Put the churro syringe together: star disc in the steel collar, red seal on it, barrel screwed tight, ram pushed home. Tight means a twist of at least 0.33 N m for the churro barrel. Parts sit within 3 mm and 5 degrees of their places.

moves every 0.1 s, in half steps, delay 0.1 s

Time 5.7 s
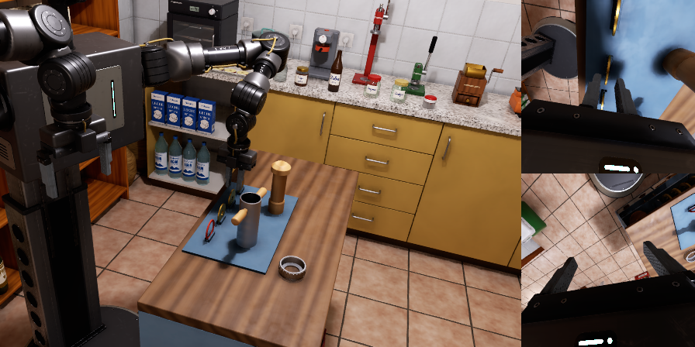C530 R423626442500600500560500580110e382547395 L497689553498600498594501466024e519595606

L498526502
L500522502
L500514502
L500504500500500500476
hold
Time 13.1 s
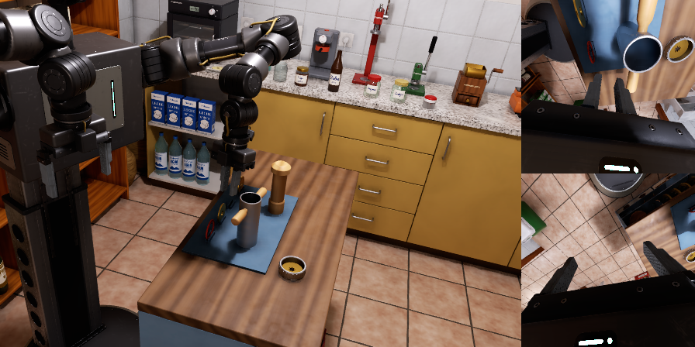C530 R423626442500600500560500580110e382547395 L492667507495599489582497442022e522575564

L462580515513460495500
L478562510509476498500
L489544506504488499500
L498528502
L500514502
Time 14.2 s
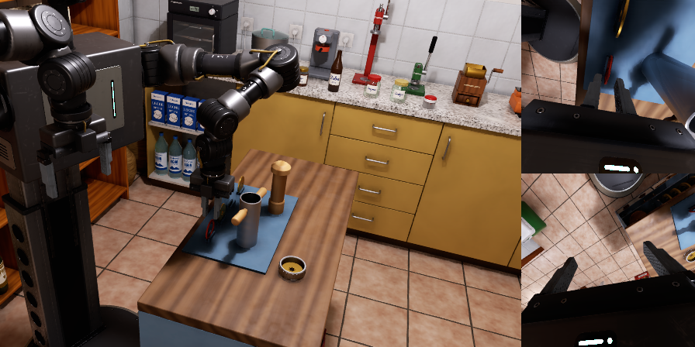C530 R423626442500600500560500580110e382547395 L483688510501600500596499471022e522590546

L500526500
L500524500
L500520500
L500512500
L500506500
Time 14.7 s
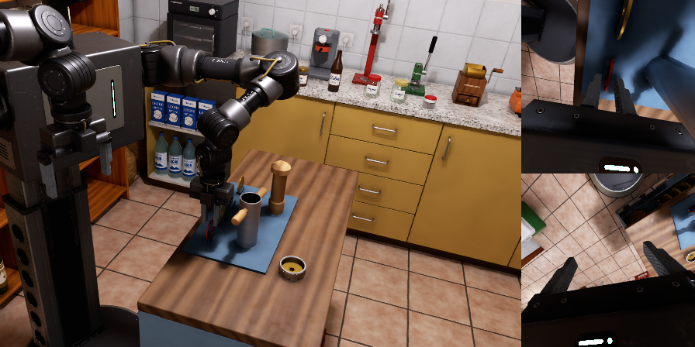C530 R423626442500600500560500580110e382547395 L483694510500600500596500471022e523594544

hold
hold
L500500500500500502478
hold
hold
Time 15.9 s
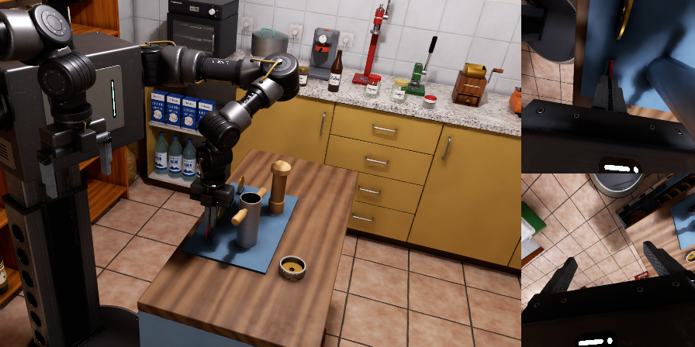C530 R423626442500600500560500580110e382547395 L483695510500600500596500471003e523595545

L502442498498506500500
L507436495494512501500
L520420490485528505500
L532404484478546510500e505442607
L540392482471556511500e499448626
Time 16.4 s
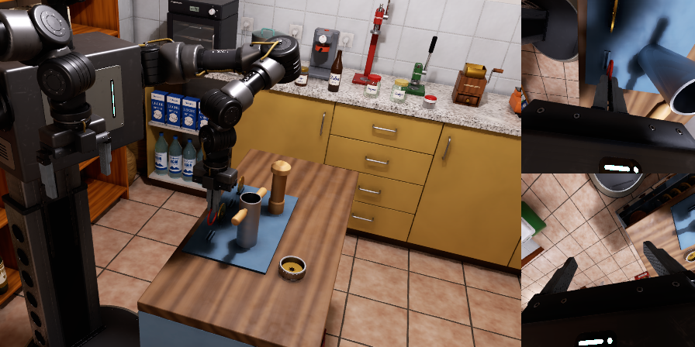C530 R423626442500600500560500580110e382547395 L485679509498600494592499461004e523583554

L543390478467562510500e495464626
L548404475464564509500e492486611
L553428472462562505500
L559466471461558500500
L568494469456558497500
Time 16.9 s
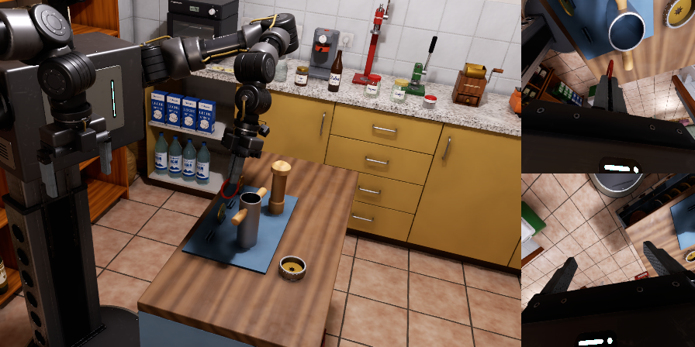C530 R423626442500600500560500580110e382547395 L497653503481594471558487420003e522576583

L576528466453556492500
L580556467451552488500
L582576466449548488500
L582584466447548487500e513572488
L582588466446548485500e511570464
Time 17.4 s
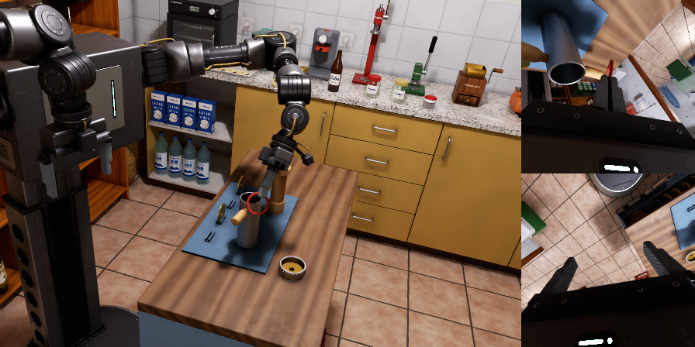C530 R423626442500600500560500580110e382547395 L517662494465578447512448415003e524592591

L582588466446548485500
L575584470452544486500
L566576475458538487500
L549562479467528491500
L529554486479520494500
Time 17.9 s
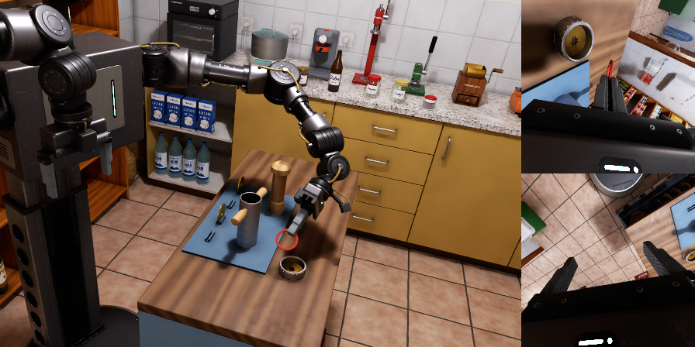C530 R423626442500600500560500580110e382547395 L538683487448555435474417450003e526611573

L512544492489512496500
L503534496
L500522498
hold
L498500500500500500500
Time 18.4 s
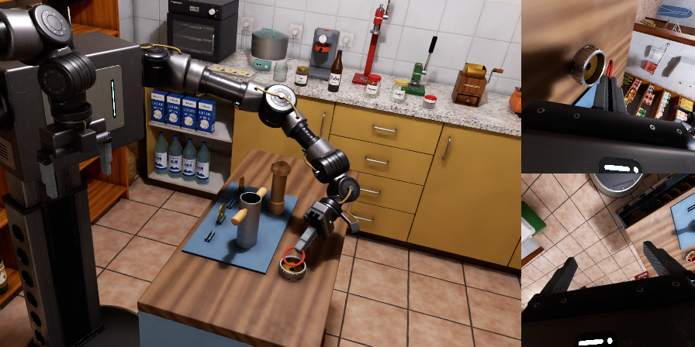C530 R423626442500600500560500580110e382547395 L543693485443550435467413462003e524623562

L498500500
hold
L500510498
L500520498
L498526498
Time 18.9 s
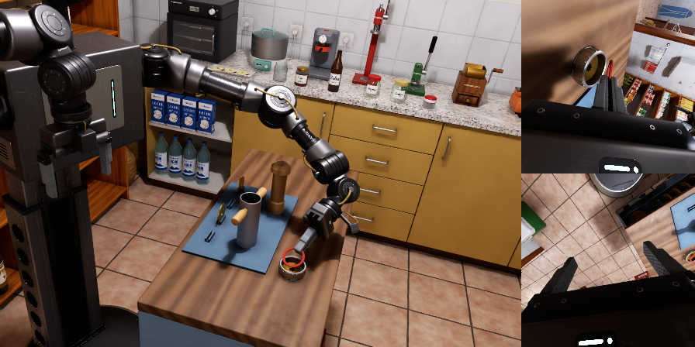C530 R423626442500600500560500580110e382547395 L543694485443550435467413462003e524623561

L498524500
L496518497
L497514495
L496508497
hold
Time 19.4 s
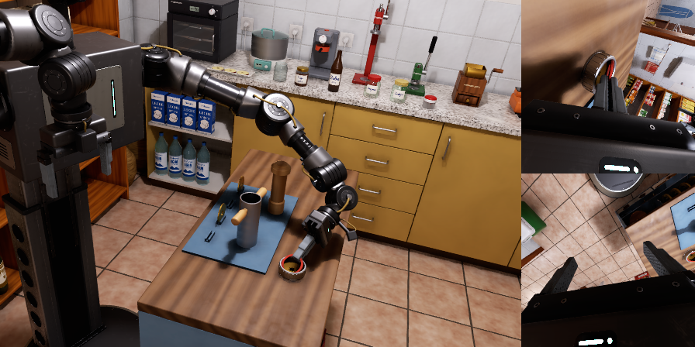C530 R423626442500600500560500580110e382547395 L542699484443550435467413462003e523628558

hold
hold
L500498500500500500514
L500498500500500500506
hold
L500504500
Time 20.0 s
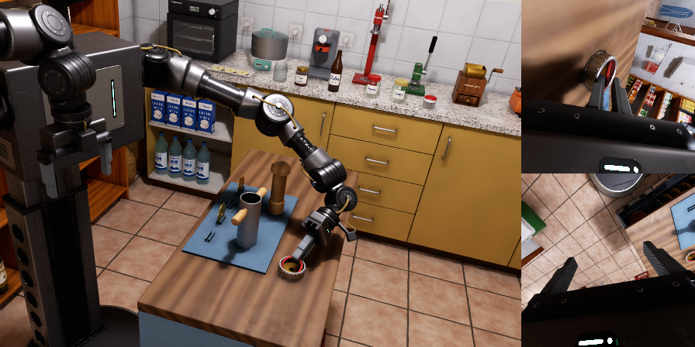C530 R423626442500600500560500580110e382547395 L542699484443550435467413463016e523628558

L500504500
hold
L500498500505500495500
L500498500515500485500
L500500500525500477503
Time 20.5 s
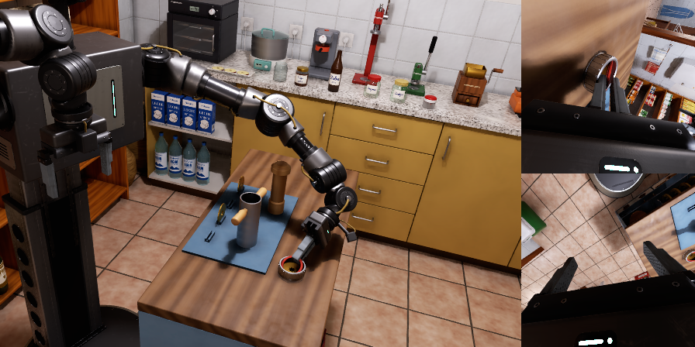C530 R423626442500600500560500580110e382547395 L542700484444552435466414461009e523627558

L500500502532500474500
L503498505529500475500
L505492507520500482500
L508484512512500490500
L513476517
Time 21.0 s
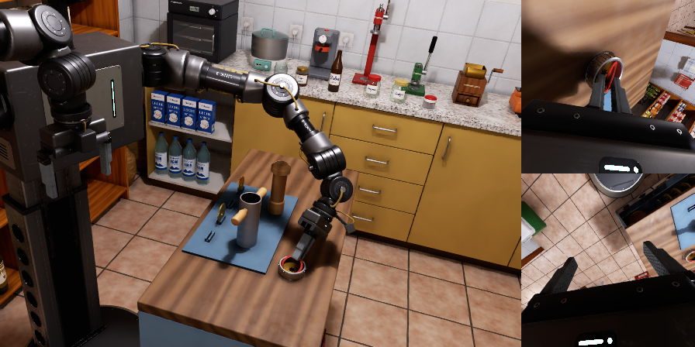C530 R423626442500600500560500580110e382547395 L543699484457575450451434444012e525612557

L512462521506494499507
L503444525514482501500
L487424526526466501515e503432554
L468410528538448502500e498420559
L457402530546440503515
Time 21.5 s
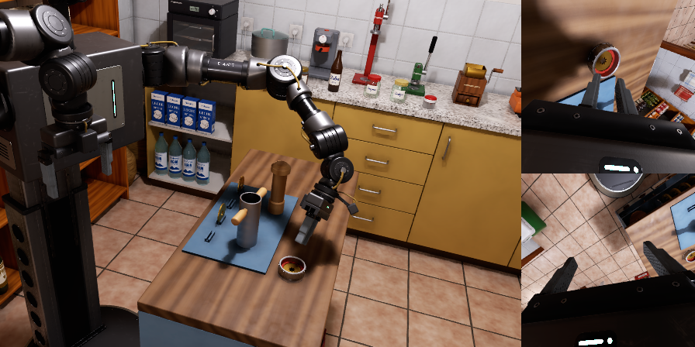C530 R423626442500600500560500580110e382547395 L544687490464581454459442429033e526599565

L453398529548436504500
L447412530549436502515
L438426532547432499500
L427450536542432494514e482440486
L414476540536434491500e484452478
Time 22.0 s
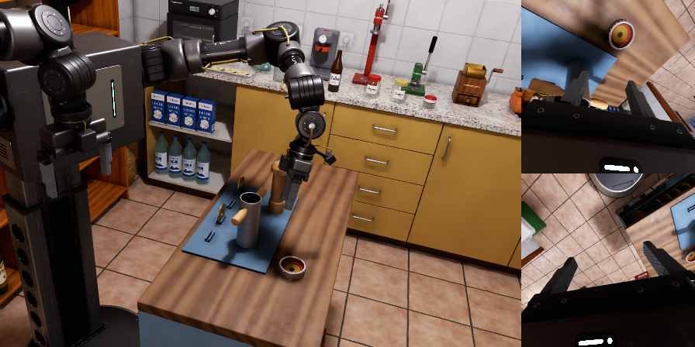C530 R423626442500600500560500580110e382547395 L531663498484596477512478403062e523579572

L415494538533440490509
L426502532526448491500
L447512520518464493500
L471520511511480496500
L489518504
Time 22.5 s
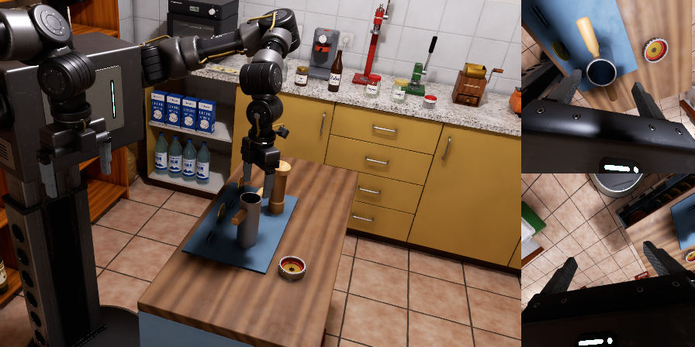C530 R423626442500600500560500580110e382547395 L511661507500600498557498418084e521571565

L496510501
hold
hold
hold
hold
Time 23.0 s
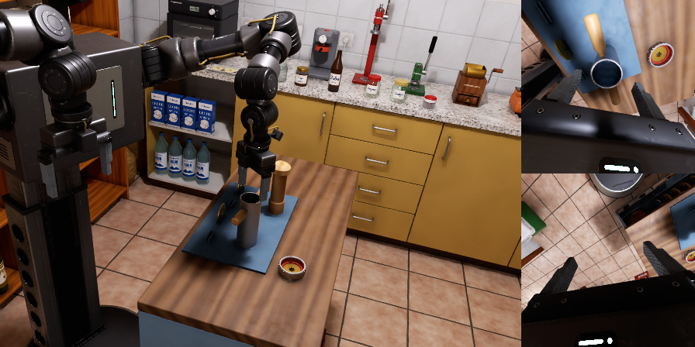C530 R423626442500600500560500580110e382547395 L510663508500600500559500419084e521572563

L500516502
L500532502500500500495
L499542504
L499544504500500500493
L499536504
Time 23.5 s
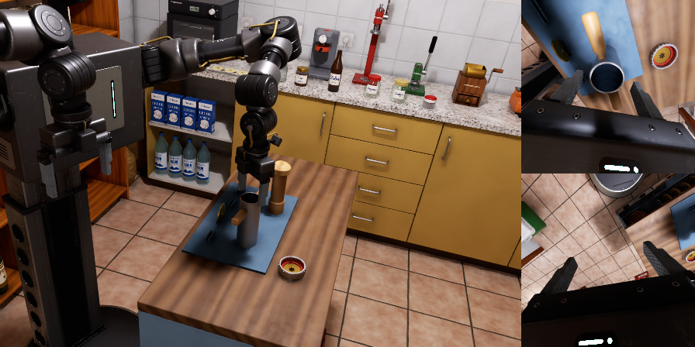C530 R423626442500600500560500580110e382547395 L510669508500600500559500419079e522576562

L500526502
L500512500
hold
hold
L500500500500500500468
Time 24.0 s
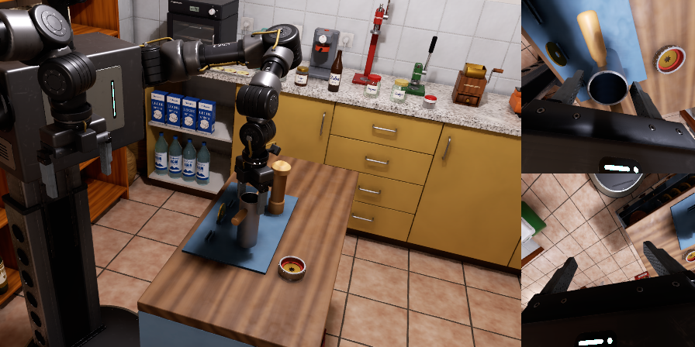C530 R423626442500600500560500580110e382547395 L510675508500600500559500419077e523580562

hold
hold
hold
hold
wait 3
L500480500500498500500
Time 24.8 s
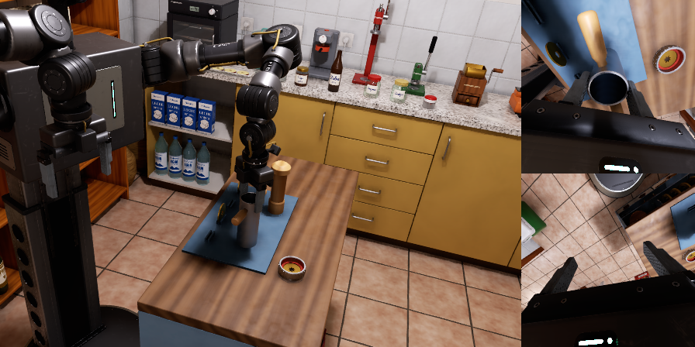C530 R423626442500600500560500580110e382547395 L510675508500600500559500419058e523580562

L502462498500496500500e493468507
L508454491500482500500
L517460485500464500500
L533476476500438500500
L547490469500416500500
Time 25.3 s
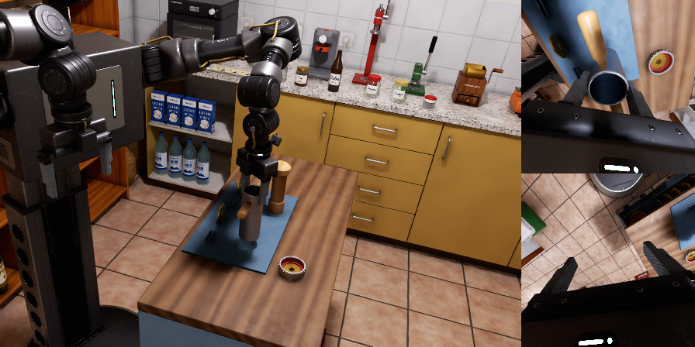C530 R423626442500600500560500580110e382547395 L512667507500600500570500429058e522575562

L552498464500406500500
L553500462500404498500e498508469
L548498463500406498500e493498464
L548496463500404498500e491496462
L550496463498404498500e495506464
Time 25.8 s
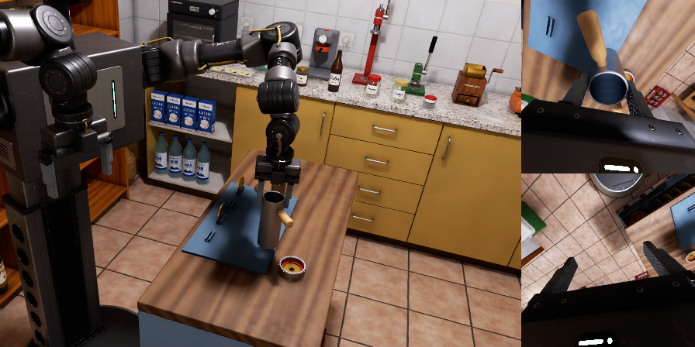C530 R423626442500600500560500580110e382547395 L525667498499600501600501504058e521577555

L552498464498404500500e496514460
L552500464500404500500e494518458
L550498465500406500500e490510451
L548498467500410498500e487510453
L543496468500418498500e487516453
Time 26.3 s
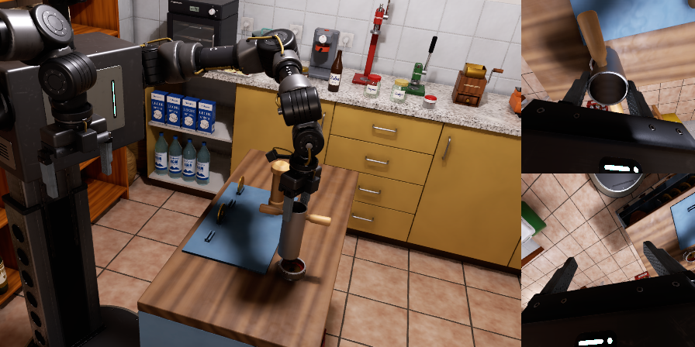C530 R423626442500600500560500580110e382547395 L539667488499600500559500580058e520580543

L529498477500440498500e491518465
L522498484498460498500e493508476
L511498494498480500500e496504487
L502496498500494500500
hold
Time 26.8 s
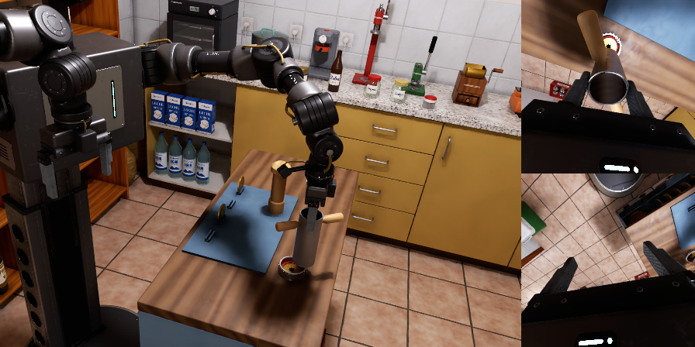C530 R423626442500600500560500580110e382547395 L547667482500600500513500599058e517583535

hold
hold
hold
L488500500
L476504499
